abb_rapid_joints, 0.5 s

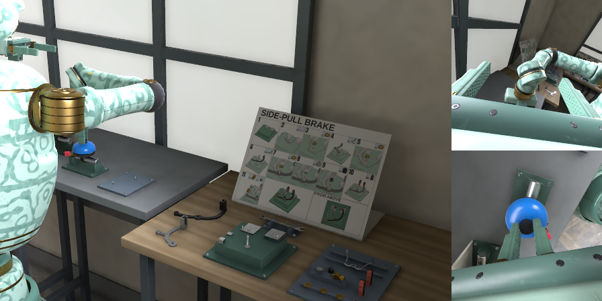R joints 92 17 -87 100 -132 111 117, 442 -17 949, -1 2 -100, -94 -33 0, 21. L joints 56 52 -24 120 -75 57 -39, 452 120 1223, 20 -98 -7, -97 -20 12, 110. Torso joints 305. Base. Camera -1049 -1130 1647, 86 35 -37, 39 -92 2
T_ROB_R: MoveAbsJ [91.9,16.7,-87.1,100.0,-131.7,111.1,117.4], vmax, fine, tool0;
T_ROB_R: g_MoveTo 21.0;
T_ROB_L: MoveAbsJ [55.9,52.1,-23.7,120.0,-75.4,57.4,-38.9], vmax, fine, tool0;
T_ROB_L: g_MoveTo 110.0;
Set_torso [305.0];
Set_base [0.0,0.0,0.0];

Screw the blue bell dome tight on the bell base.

T_ROB_R: MoveAbsJ [85.5,16.2,-80.4,99.5,-141.8,120.3,155.4], vmax, fine, tool0;
T_ROB_R: g_MoveTo 10.3;
T_ROB_L: MoveAbsJ [55.7,51.9,-24.0,119.9,-75.6,57.4,-39.1], vmax, fine, tool0;
Set_torso [306.9];
Set_base [0.0,-0.1,0.0];
